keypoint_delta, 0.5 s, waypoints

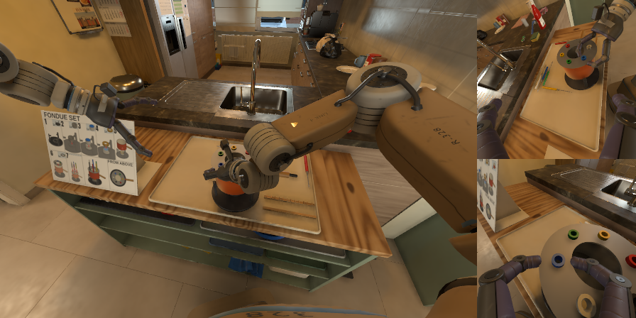R -63 404 385, -44 59 68, 84 -1 55, 40, tips 0 -29 130, 0 27 131. L -247 270 419, 70 63 34, 13 35 -93, 126, tips 0 92 134, 0 -92 135. Base. Head -13 44. Camera 588, 0 69 72, 100 0 0

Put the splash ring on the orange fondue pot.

R500507500513500508487500492t500517492i500472485 L500500500i500500500 B500500500
